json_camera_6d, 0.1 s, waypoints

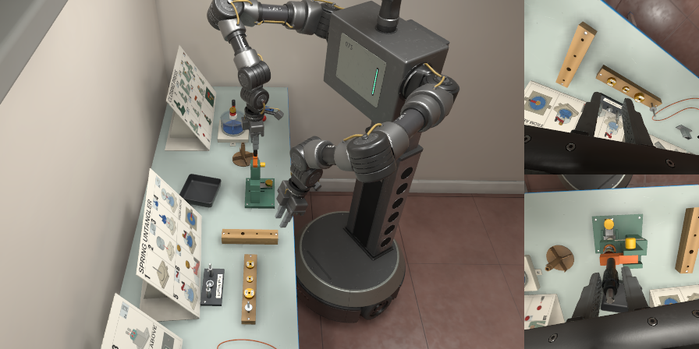R -26 -113 1749, -1 71 71, 17 70 -70, 28. L 61 143 1543, -33 74 58, 34 67 -66, 30. Base. Camera 1404, 1 -71 -71
{"right": {"position": [-0.026, -0.113, 1.749], "rotation": [0.985, -0.117, 0.128, 0.174, 0.696, -0.697], "gripper": 0.028}, "left": {"position": [0.061, 0.143, 1.543], "rotation": [0.881, 0.020, 0.473, 0.340, 0.668, -0.662], "gripper": 0.030}, "base": [0.000, 0.000, 0.000]}

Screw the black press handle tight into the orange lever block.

{"right": {"position": [-0.026, -0.113, 1.748], "rotation": [0.936, 0.253, -0.245, -0.352, 0.660, -0.664], "gripper": 0.015}, "left": {"position": [0.062, 0.143, 1.543], "rotation": [0.881, 0.020, 0.473, 0.340, 0.668, -0.662], "gripper": 0.030}, "base": [0.000, 0.000, 0.000]}
